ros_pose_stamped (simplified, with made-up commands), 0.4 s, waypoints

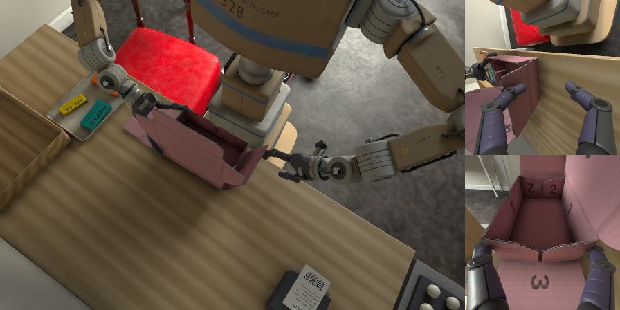R 357 -104 41, 4 86 -50, 100 -5 -1, 126, tips 0 -85 140, 0 79 143. L 325 211 93, -3 -65 -76, 3 76 -65, 65, tips 0 46 146, 0 -35 146. Base. Camera 698 216 945, -37 -13 -92, -48 88 6
right_pose: {position: {x: 0.3570, y: -0.1039, z: 0.0412}, orientation: {x: -0.630, y: -0.594, z: -0.360, w: 0.346}}
right_gripper: {position: 0.1261}
right_thumb: {thumb_x: 0.0000, thumb_y: -0.0848, thumb_z: 0.1397}
right_index: {index_x: 0.0000, index_y: 0.0794, index_z: 0.1430}
left_pose: {position: {x: 0.3245, y: 0.2105, z: 0.0926}, orientation: {x: -0.019, y: -0.939, z: 0.344, w: 0.007}}
left_gripper: {position: 0.0645}
left_thumb: {thumb_x: 0.0000, thumb_y: 0.0462, thumb_z: 0.1464}
left_index: {index_x: 0.0000, index_y: -0.0349, index_z: 0.1458}
base: {forward: 0.0000, left: 0.0000, turn_left: 0.000}

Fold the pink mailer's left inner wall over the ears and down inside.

right_pose: {position: {x: 0.3571, y: -0.1036, z: 0.0408}, orientation: {x: -0.629, y: -0.595, z: -0.362, w: 0.345}}
right_thumb: {thumb_x: 0.0000, thumb_y: -0.0782, thumb_z: 0.1425}
right_index: {index_x: 0.0000, index_y: 0.0684, index_z: 0.1475}
left_pose: {position: {x: 0.3217, y: 0.1457, z: 0.0969}, orientation: {x: -0.018, y: -0.911, z: 0.412, w: 0.009}}
left_gripper: {position: 0.0854}
left_thumb: {thumb_x: 0.0000, thumb_y: 0.0481, thumb_z: 0.1464}
left_index: {index_x: 0.0000, index_y: -0.0544, index_z: 0.1464}
base: {forward: 0.0000, left: -0.0001, turn_left: 0.000}
